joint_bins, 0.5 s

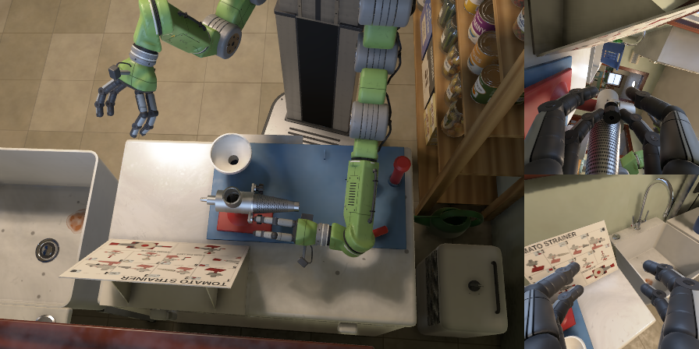R joints 15 -34 96 94 45 -127 135, 497 -310 408, 79 -21 -58, -26 -97 0, 84, tips 18 -50 147, 18 50 147, -18 50 147, -18 -50 146. L joints 10 11 44 21 126 -111 124, 587 30 129, 16 -99 1, 22 5 97, 36, tips 19 26 147, 18 -26 147, -18 -16 149, -18 18 150. Torso joints 739. Base. Camera 851 258 1424, -29 -20 -94, -31 95 -10

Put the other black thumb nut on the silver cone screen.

128 128 128 128 128 128 128 171 128 128 128 128 128 128 128 128 128 128 128 128 128 125 125 144 125 128 77 72 128 128 128 128 128 128 128 128 128 128 128 128 128 128 128 128
